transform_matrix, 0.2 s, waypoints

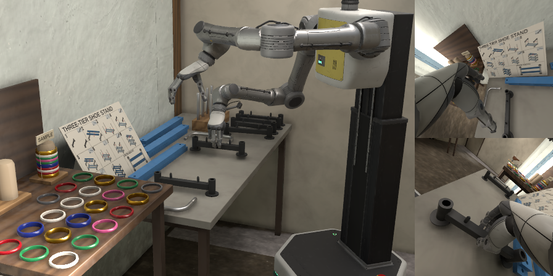R 460 -342 53, 0 1 -100, 56 83 0, 16, tips 16 32 134, 26 65 135, 6 65 135, -11 47 60. L 674 -33 350, 0 0 -100, -100 0 0, 104, tips 9 10 133, 25 -112 135, 6 -113 135, -11 -113 131. Base. Camera 1131 1806 809, -26 -91 -31, -96 28 0
right matrix: -0.827 0.562 -0.005 0.460 0.562 0.827 0.005 -0.342 0.007 0.001 -1.000 0.053; gripper: 0.016; thumb: 0.016 0.032 0.134; index: 0.026 0.065 0.135; middle: 0.006 0.065 0.135; ring: -0.011 0.047 0.060
left matrix: 0.001 -1.000 -0.002 0.674 -1.000 -0.001 0.002 -0.033 -0.002 0.002 -1.000 0.350; gripper: 0.104; thumb: 0.009 0.010 0.133; index: 0.025 -0.112 0.135; middle: 0.006 -0.113 0.135; ring: -0.011 -0.113 0.131
base: 0.000 0.000 0.000

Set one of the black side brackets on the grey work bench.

right matrix: -0.827 0.563 -0.005 0.460 0.563 0.827 0.005 -0.343 0.007 0.001 -1.000 0.046; gripper: 0.002; thumb: 0.017 0.055 0.126; index: 0.024 0.053 0.131; middle: 0.006 0.054 0.130
left matrix: 0.001 -1.000 0.000 0.674 -1.000 -0.001 0.001 -0.033 -0.001 0.000 -1.000 0.350
